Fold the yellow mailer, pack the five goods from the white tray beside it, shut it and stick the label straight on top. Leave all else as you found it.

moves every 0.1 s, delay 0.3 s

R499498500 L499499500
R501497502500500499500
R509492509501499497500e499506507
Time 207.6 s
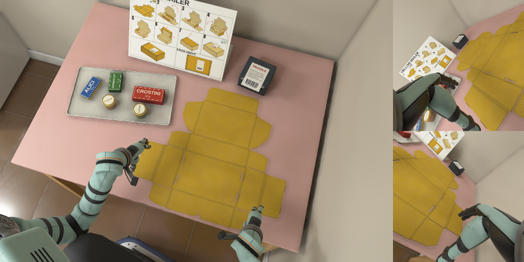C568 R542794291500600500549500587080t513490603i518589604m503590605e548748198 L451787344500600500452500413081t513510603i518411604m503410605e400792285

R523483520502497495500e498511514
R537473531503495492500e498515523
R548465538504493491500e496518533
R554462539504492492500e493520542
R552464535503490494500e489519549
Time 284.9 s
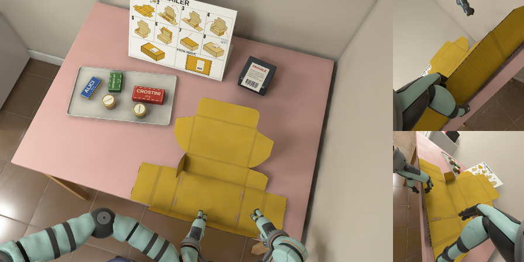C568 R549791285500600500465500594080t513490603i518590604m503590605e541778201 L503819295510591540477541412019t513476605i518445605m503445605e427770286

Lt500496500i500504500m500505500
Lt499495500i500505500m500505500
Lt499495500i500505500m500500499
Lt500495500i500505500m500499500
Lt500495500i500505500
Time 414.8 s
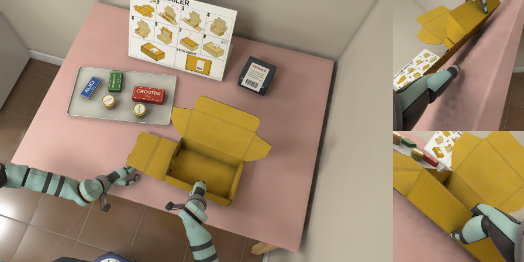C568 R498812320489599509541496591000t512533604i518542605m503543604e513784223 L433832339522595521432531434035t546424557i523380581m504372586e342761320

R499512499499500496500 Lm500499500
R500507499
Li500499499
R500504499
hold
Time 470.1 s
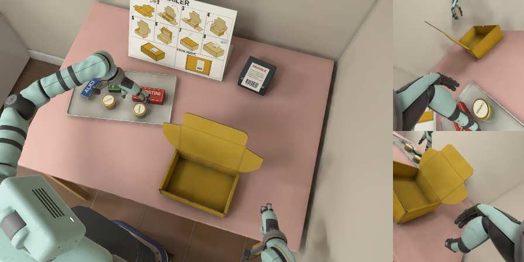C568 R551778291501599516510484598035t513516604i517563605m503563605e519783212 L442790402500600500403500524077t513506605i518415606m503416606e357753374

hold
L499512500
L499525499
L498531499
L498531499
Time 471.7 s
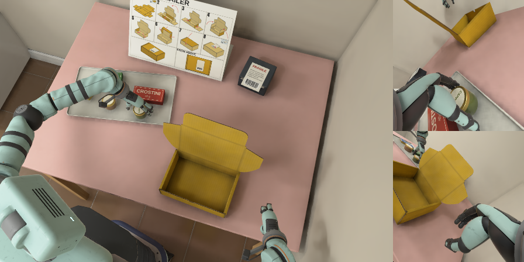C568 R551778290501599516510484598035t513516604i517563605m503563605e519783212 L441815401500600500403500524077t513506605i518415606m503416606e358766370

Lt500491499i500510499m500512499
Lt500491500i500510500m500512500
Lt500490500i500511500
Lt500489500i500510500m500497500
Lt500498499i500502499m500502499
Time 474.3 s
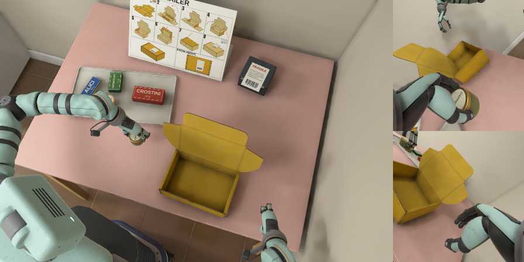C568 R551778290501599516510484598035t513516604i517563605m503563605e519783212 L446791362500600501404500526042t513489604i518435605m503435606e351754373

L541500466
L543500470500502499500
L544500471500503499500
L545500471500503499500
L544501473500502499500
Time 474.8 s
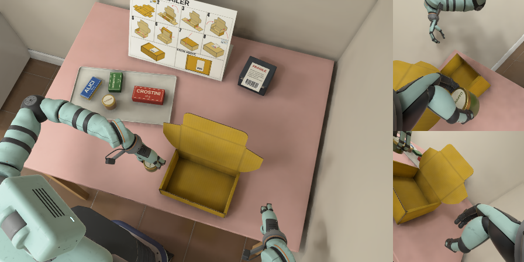C568 R551778290501599516510484598035t513516604i517563605m503563605e519783212 L462791338499600500405499530042t513489604i518435605m503435606e373754373

L539500476500502499500
L531500481t500477496
L517499489
hold
hold
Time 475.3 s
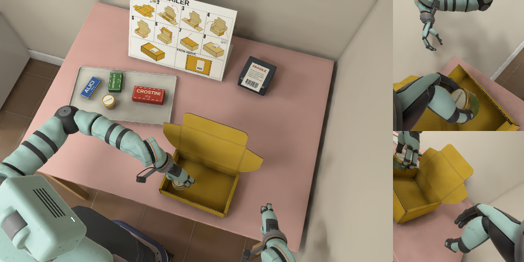C568 R551778290501599516510484598035t513516604i517563605m503563605e519783212 L486792323499600500406499535042t513489604i518435605m503435606e399754362

hold
hold
hold
L500498500
hold
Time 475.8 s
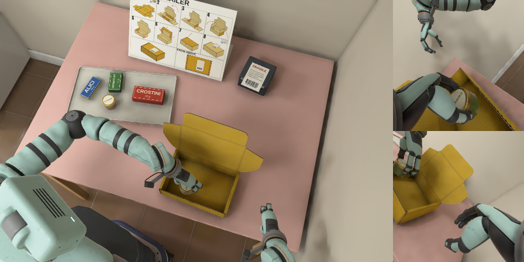C568 R551778290501599516510484598035t513516604i517563605m503563605e520783212 L491792320500600500406500535042t512489604i518435605m503434606e403754360

hold
hold
L499510499
L499522499e499520494
L499527499e498523493
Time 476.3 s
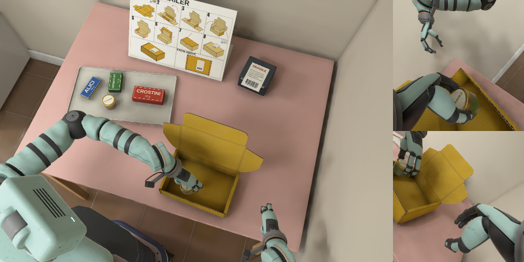C568 R551778290501599516510484598035t513516604i517563605m503563605e519783212 L491792320500600500406500535042t512489604i518435605m503434606e403754360

L499527499
L498527500
L498526500
L499520499
L499514499
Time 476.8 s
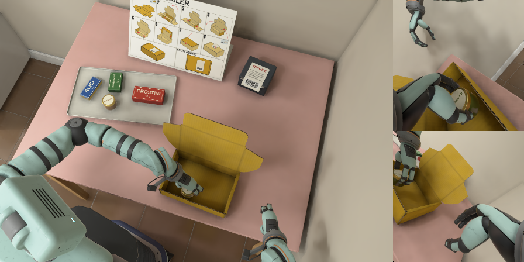C568 R551778290501599516510484598035t513516604i517563605m503563605e519783212 L491806320500600500406500535042t512489604i518435605m503434606e402762357

L498507499
Lt502477496m501509497
L499498500
hold
Lt502482497i499511498m501507498
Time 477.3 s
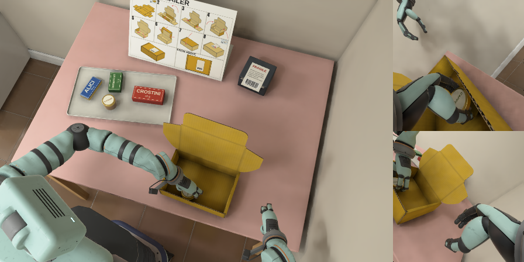C568 R551778290501599516510484598035t513516604i517563605m503563605e519783212 L491815320500600500406500535042t512489604i518435605m503434606e401769355

Lt500494500i500504500m500502500
Lt500501500i500499500m500499500
Li500499500m500499500
Lt500501500i500498500m500498500
Lt500502500i500498500m500498500
Lt500504500i500495500m500496500
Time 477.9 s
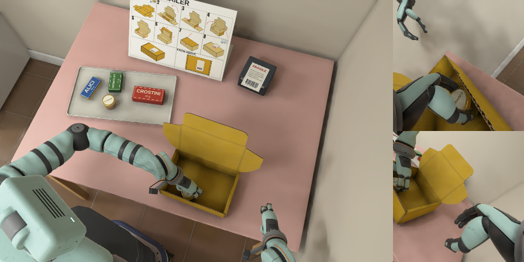C568 R551778290501599516510484598035t513516604i517563605m503563605e519783212 L491815320500600500406500535045t513491605i518434606m503433606e401769355

Lt500503500
Lt500500499
Lt500499500
hold
hold
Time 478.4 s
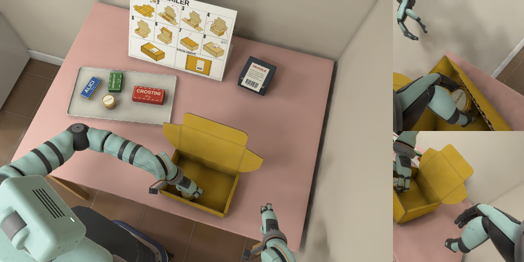C568 R551778290501599516510484598035t513516604i517563605m503563605e519783212 L491815320500600500406500535053t513494604i518429606m503429606e401769355

L498486500t500499500
L498472500
L499465499
L499465499
L499478499
L499492500
hold
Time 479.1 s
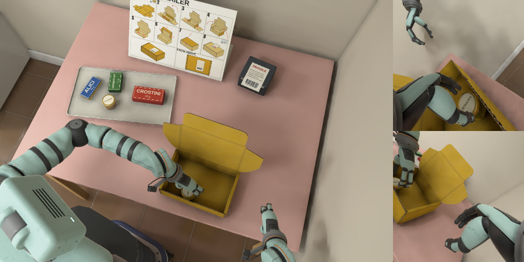C568 R551778290501599516510484598035t513516604i517563605m503563605e519783212 L491805320500600500406500535052t513493604i518428606m503429605e402763357

hold
L496486501t500506500i500495500m500494500
L491474503t500511500i500489500m500489500
L478479511501498500500t500512500i500488500m500488500
L464488520501496499500
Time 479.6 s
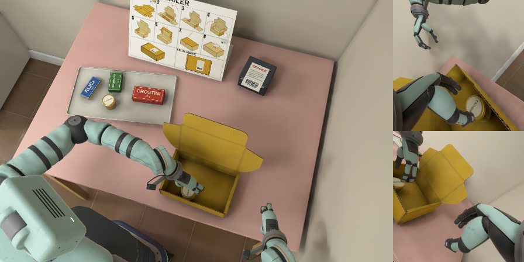C568 R551778290501599516510484598035t513516604i517563605m503563605e519783212 L491800320500600500406500535052t513493604i518428606m503429605e403760358

L456495525501496499500
L454498526502496500500
L454499525502495501500
L454499525501495501500
L455500527501496501500
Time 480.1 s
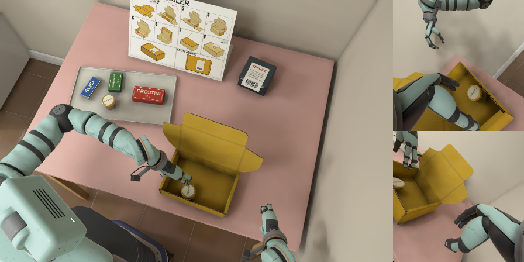C568 R551778290501599517510483598035t513516604i517563605m503563605e519783212 L478792328502600502405501531078t513506604i518415606m503416606e389755367

L456500530502496501500
L460500535502496500500
L464500539501496500500
L470500543501496501500
L476500546502497501500
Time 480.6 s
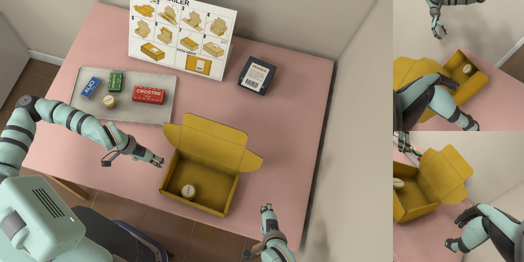C568 R551778290501599517510483598035t513516604i517563605m503563605e519783212 L454792343501600506403500522078t513506604i518415606m503416606e363753374

L480501548502497500500
L481501549501496500500
L480500549501497500500
L481500548502497500500
L481500548502497500500
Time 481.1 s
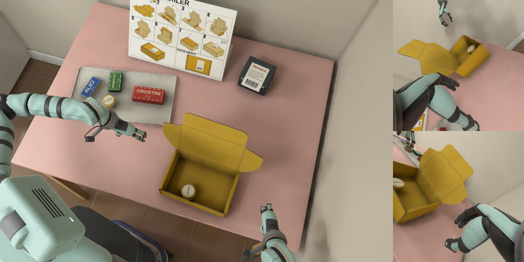C568 R551778290501599517510483598035t513516604i517563605m503563605e519783212 L439793368501600508401500516078t513506604i518415606m503416606e343751372

L481500548502497500500
L481500548502496500500
L481500548502496500500
L482500548502497500500
L482500548502497500500
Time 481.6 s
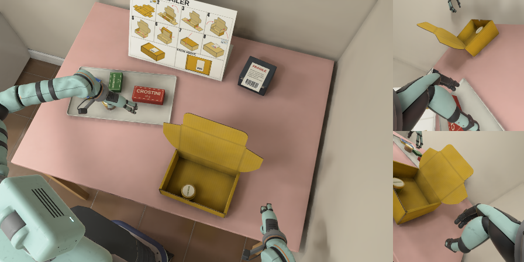C568 R551778290501599516510484598035t513516604i517563605m503563605e519783212 L429793395501600510401500510078t513506604i518415606m503416606e337750371

L482500547502497500500
L482500546502497500500
L484500541502497500500
L488499532502497500500
L493499517
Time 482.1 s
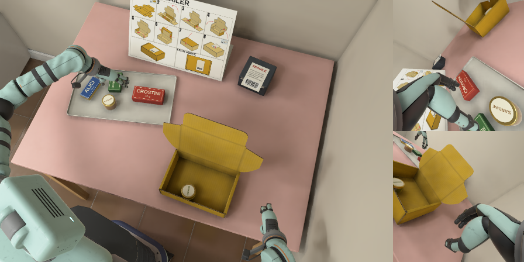C568 R551778290501599516510484598035t513516604i517563605m503563605e519783212 L419794422501599512400500505078t513506604i518415606m503416606e341752372

L498498505
hold
hold
hold
hold
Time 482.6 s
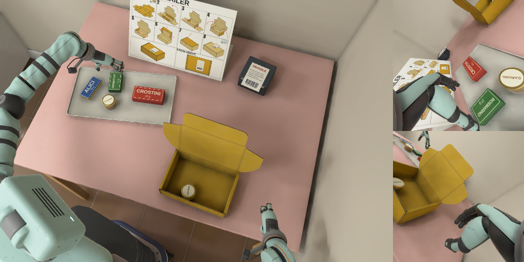C568 R551778290501599516510484598035t513516604i517563605m503563605e519783212 L414794436501599513400501501078t513506604i518415606m503416606e349752373

L499512498
L499526498
L500532499
L500532499
L500528499
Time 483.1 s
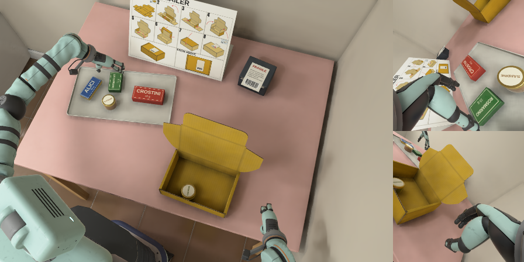C568 R551778290501599516510484598035t513516604i517563605m503563605e519783212 L414799436500599514400500501078t513506604i518415606m503416606e349753373

L499525498
L499522498
L499520499
L499511499
L499502499
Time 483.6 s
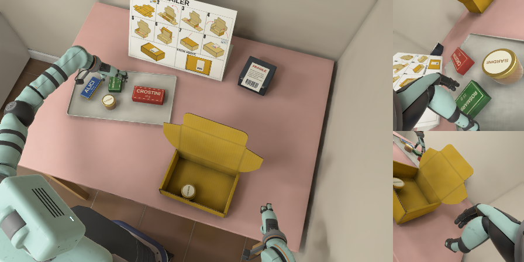C568 R551778290501599516510484598035t513516604i517563605m503563605e519783212 L414815436500599514400500501078t513506604i518415606m503416606e353761371

hold
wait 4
L499498498
hold
hold
hold
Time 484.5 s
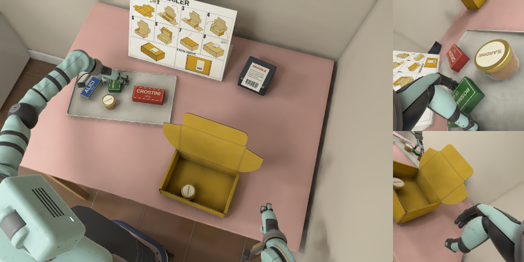C568 R551778290501599516510484598035t513516604i517563605m503563605e519783212 L414820436500599514400500501078t513506604i518415606m503416606e355764371

Lt500494500i500503500m500505500
Lt500489500i500509500m500510500
Lt500489500i500509500m500511500
Lt500489500i500509499m500511500
Lt500489500i500509500m500512500
Lt500488500i500510500m500512500
Lt500501500i500511500m500502500
